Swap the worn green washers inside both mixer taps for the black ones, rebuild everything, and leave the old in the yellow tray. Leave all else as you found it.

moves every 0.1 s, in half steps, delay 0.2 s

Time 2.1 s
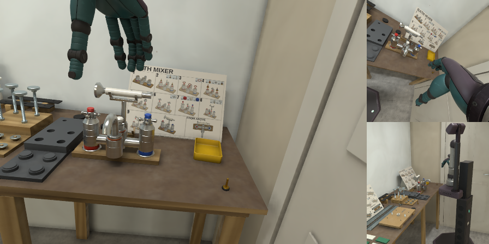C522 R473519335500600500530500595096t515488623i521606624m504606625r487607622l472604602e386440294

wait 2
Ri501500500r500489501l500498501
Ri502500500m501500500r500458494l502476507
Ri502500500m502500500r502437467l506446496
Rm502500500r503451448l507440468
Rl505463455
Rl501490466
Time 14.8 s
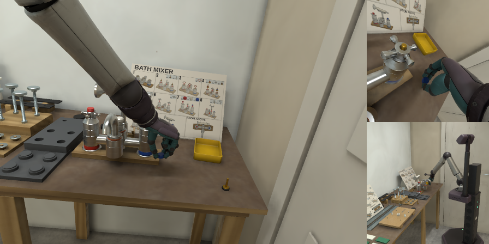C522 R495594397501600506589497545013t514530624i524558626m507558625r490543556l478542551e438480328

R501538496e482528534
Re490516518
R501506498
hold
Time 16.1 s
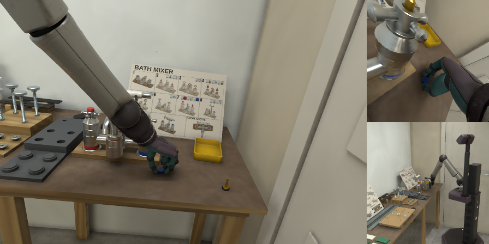C522 R496602396502600506590496543023t515527624i525565626m507564625r490543556l478542551e434485335

Rt500492500r500499504l501499505
R501492498i500498500l501499504
R501482498i500499500r500500502
R501476498t500500501r500500502l500500502
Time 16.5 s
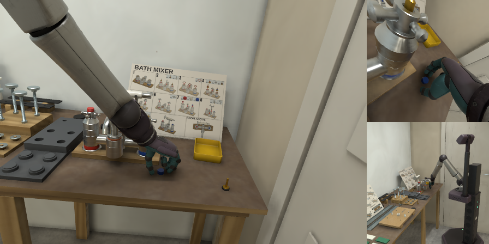C522 R496602396501600506590496543040t515516624i524572625m507571625r490540562l479540557e434485335

Rt500507501r500500502l500500502
Rr500500502
Rt500506500r500500502
hold
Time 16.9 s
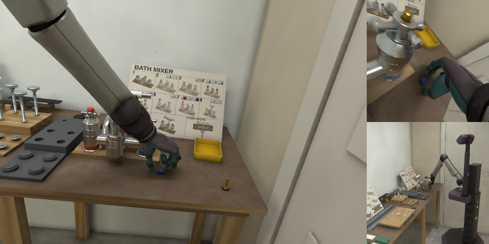C522 R496600396502600506590496543036t515520625i524571625m507571625r490540564l479539559e435483332

Rr500500501
hold
Rt500499500i500502501m500499500
Rt500492501i499510502m499490494
Rt500480501i496522501m498476477
Rt500471499i495528498m499476462
Rt500474497i495522497m498485462
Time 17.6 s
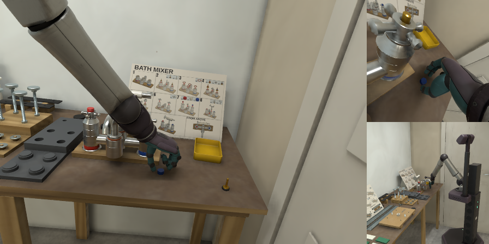C522 R496600396502600506590496543038t515518625i523578627m506564621r490540566l479539560e435483332

Ri495513497
Ri496505498m501499489
Rm501500495
R501498498m501500496
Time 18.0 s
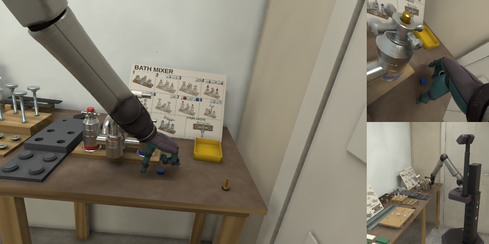C522 R496600396502600506590496543070t515489623i517605624m505543579r490540566l479539560e435483332

hold
hold
R496466505503494503500t500512502i499493501
R492434512507486505500t500517502i499488501
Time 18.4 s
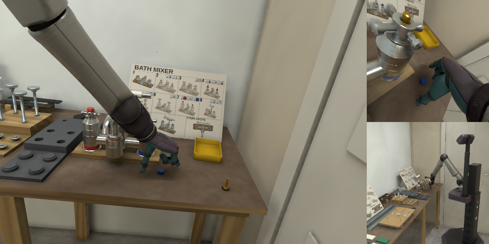C522 R496599396502600506590496543070t515488623i515603625m506543574r490540566l479539560e435483332

R488396517512478508500t500515501i500490500
R482378521514474509500t500511500
R480368527516472510500t500511500i500493499
R473368535516470510500t500513500i500490500
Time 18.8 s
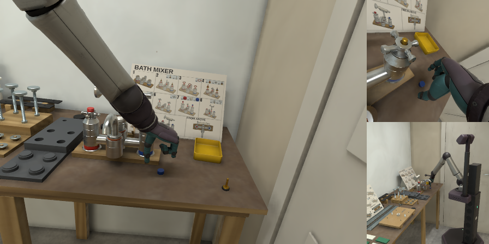C522 R494587399497599511586497551046t515506625i515590626m506543574r490540566l479539560e442476321

R463376551516468510500i500489500
R452394564516468510500t500499500i500499500
R447422572514472509500t500503499i500495499m500500499r500500499l500500499
R448450569509478510500t500502500i500495500m500501500r500500501l500499500
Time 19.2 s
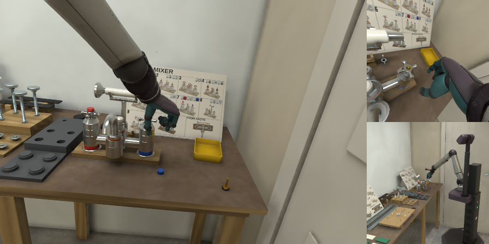C522 R489568406490598518577496564029t515517625i515579626m506543574r490540566l479539560e449470308

R462474548506486506500r500500501
R478488526t500502500i500497500r500500501
Rt501508499i501492499m500500498r500500498l500501498
R497496501502498501500t500501500i500499500m500500501r500500499l500501500
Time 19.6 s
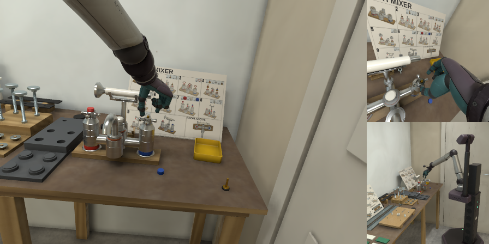C522 R482562416485597520571496571025t515519625i515575625m506544574r490540566l479538560e452471308

Rt500498500m500500501
Rr500500501
Rt500498500
R501502498t500501500i500499500
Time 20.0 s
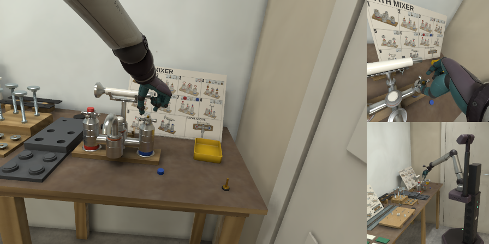C522 R481562416484597521570496571024t515519624i515574625m506544574r490540566l478539560e452471308

R501514498t500505499i500495499m500500499r500500499l501500499
R501528498t500504500i500497500m500499500r499500500l501500500
R501536498t500504500i500496500r500500499l500500499
R501538498t500500501i500500501m500500501r500500501l500499500
R501530498t500504499i500496499m500501500r501500500
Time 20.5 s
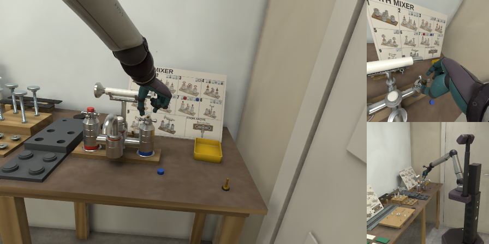C522 R481564416484596521570496571019t515523624i515571625m506543574r490540566l479539559e453472310

R499522497t500499500i500501500r500500501
Rt500499500i500501500
hold
hold
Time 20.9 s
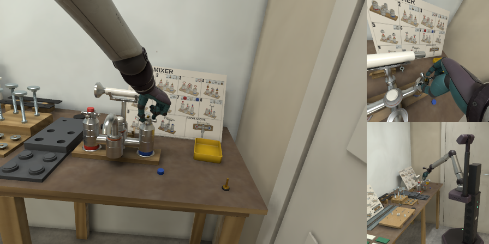C522 R481569416484596521570496571017t515525624i515569625m506544574r490540566l479539559e452473312

hold
Rt500505500i500495500
hold
Ri500495500
Rt500504500i500495500
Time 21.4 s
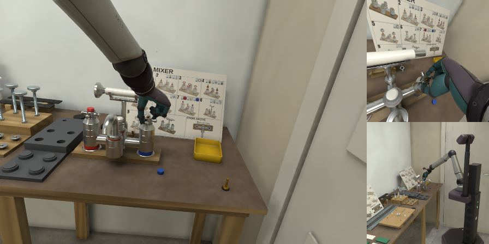C522 R481569416484596521570496571015t515526624i516568626m506544574r490540566l479539559e452473312

Rt500504500i500495500
Rt500499500i500494500
Rt501506498i501493498r500500499l500501500
Rt501513496i502487495m500500497r500500497l500501498
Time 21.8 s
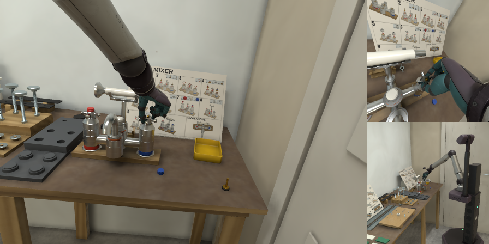C522 R481569416484596521570496571011t515527625i515563626m506544574r490540566l479539559e452473312

R501496498t502521493i503483493l501500497
R501474498t502519494m500500497r500500497l501501497
R501450498t502519494m500500497r500500497l501501497
R501428498m500500497r500500497
R504424495m500500497r500500497l500500498
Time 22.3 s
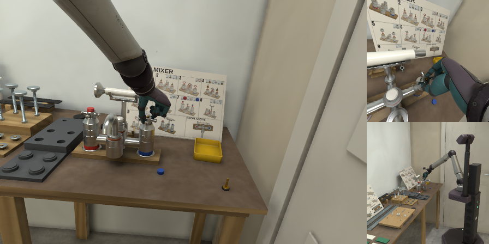C522 R481568416484597521570496571008t515529624i516561625m506544571r490540563l479540556e452472311

R524448485500492500500
R551484469500482500500m500500497r500501497l500500498
R581524452500472500500
R602552441499466502500e626530456
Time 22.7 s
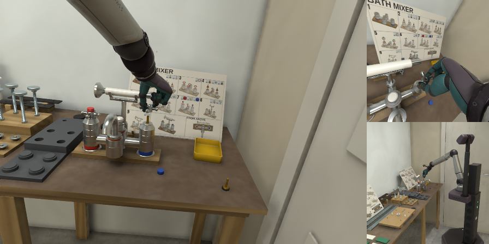C522 R483558415484597521569496572008t515529624i516562625m507544567r490540559l479540554e454471305

R612568436500462500500m500500497r499501498l500501498e653548446
R613576434502460501500
R607586438502460501500
R599598442502462501500m500501499r500502499l500501500
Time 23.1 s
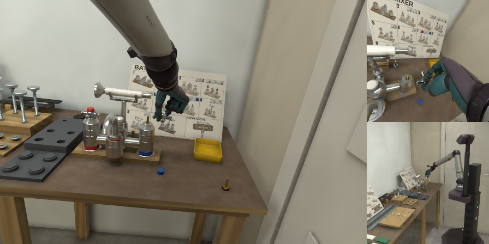C522 R497566407480597516555497584008t515529624i516562625m507544564r490541557l478541552e475476298

R588612449502462501500
R576620455502464501500
R557618465502470501500
R538606475502480501500
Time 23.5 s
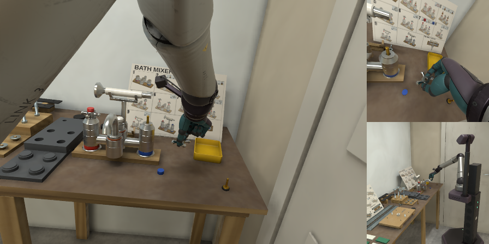C522 R513582398477597512536497593009t515529624i516562625m507545562r490543556l478542551e499493290

R520586486
R507564492
R501540496
hold
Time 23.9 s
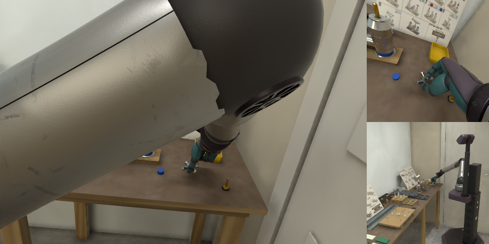C522 R519598394475596510525496597009t515529624i516562625m507545562r490543556l478542551e509506288

hold
hold
hold
hold
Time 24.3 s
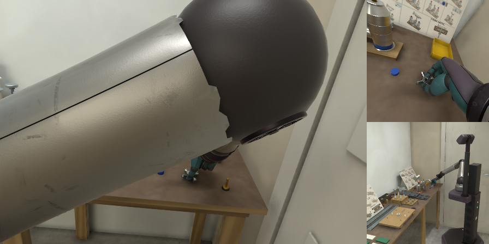C522 R519602394475596510525496597009t515529624i516562625m507545562r490543556l478542551e510508288

hold
R496498499
R496498501
hold
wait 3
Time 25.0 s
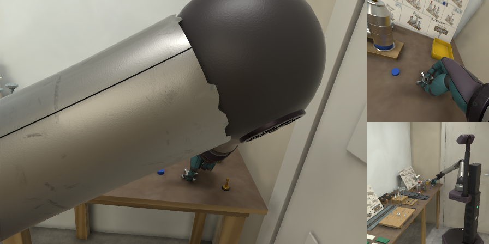C522 R519602394475596510525496597009t515529624i516562625m507545562r490543556l478542551e510508288

Rt501510498i501491498
Rt501500500i500499500
Rt500498500i500502500
Rt500496500i500504500
Rt500494500i500507500m500500502r500499502l500499501
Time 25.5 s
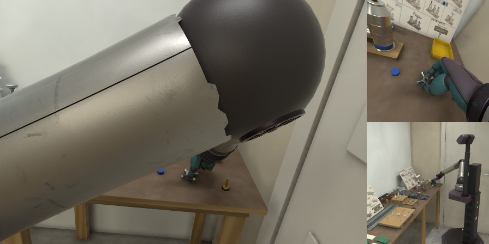C522 R519602394475596510525496597011t516528624i516563626m507545562r490543556l478542551e510508288

Rt500495500i500507500m500498507r500496503l501498505
Rt500498500m500498507r500499505l500499503
Rm500499507r500499503l501498503
R498490499i499500500m500500505r500501505l501498503
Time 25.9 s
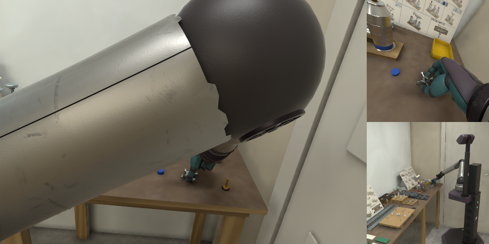C522 R519602394475596510525496597019t515523624i516570626m507544567r490540558l478540554e510508288

R498474499
R498466499m500500502r500501503l500500502
R497472497r500500502l500500502
hold
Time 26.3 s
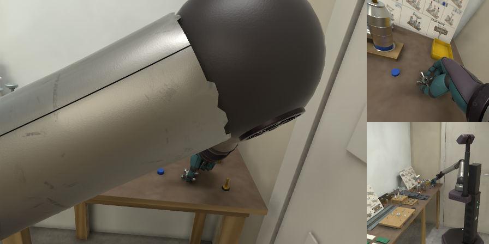C522 R519601394475596510525496597019t515523624i515571626m507543573r490541564l479538557e509506288

Rl500500501
Rr500499501
hold
hold
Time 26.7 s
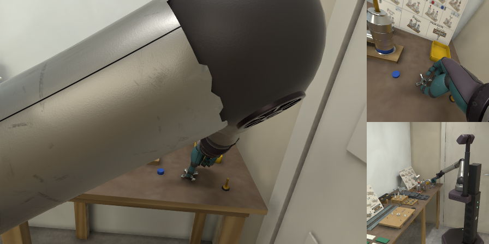C522 R519598394475596510525496597019t515523624i515571626m507543574r490540566l478538559e509505288

R490466503501512498500t500488500i500511500
R483434507501524498500t500482500i500518500
R473396511501538498500
R467378514500546500500
R465368515500550500500
R462366516500552500500
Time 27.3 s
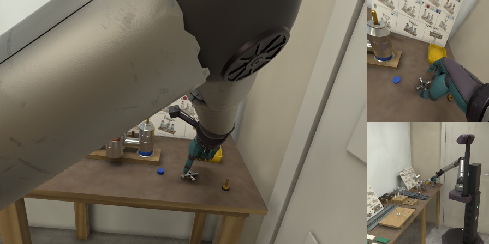C522 R516588396477596513537496593044t515506624i515588626m507543574r490540566l478538559e497491290

R460368518500554500500
R457376521500554500500e336420533
R446390526500554500500e346442532
R435406532500554500500e366460531
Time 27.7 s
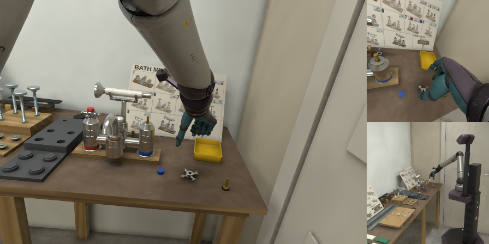C522 R511568399482596519562496579046t515505624i515589626m507543574r490540566l478538559e472474296

R417428543500554500500e384476535
R403450553500554500500e405488541
R400476556501554498500
R402498554501554498500
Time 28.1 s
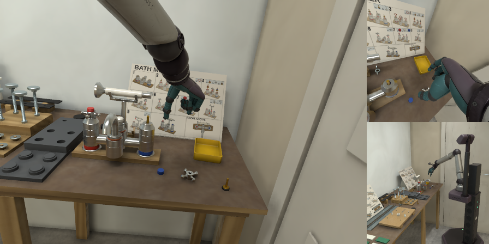C522 R501555404487597523581497558046t515505624i515589626m507543574r490540566l478538559e452469301

R413526548501554498500
R424550541503554499500
R446572527501550498500
R464580517501542498500
